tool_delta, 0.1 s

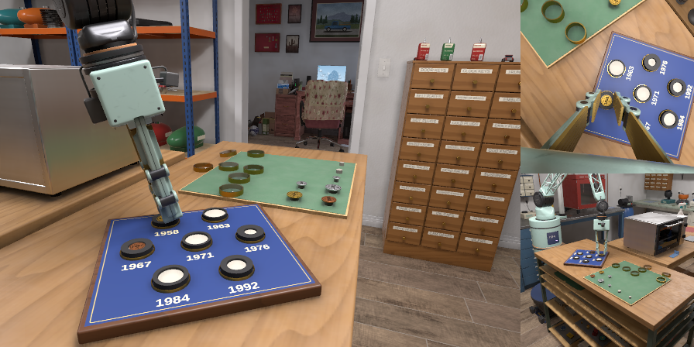R -162 239 542, 22 97 10, 45 -1 -89, 33. Base. Camera 1155, 1 31 95, 100 -2 0

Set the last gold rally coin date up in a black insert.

R500500498 B500500500
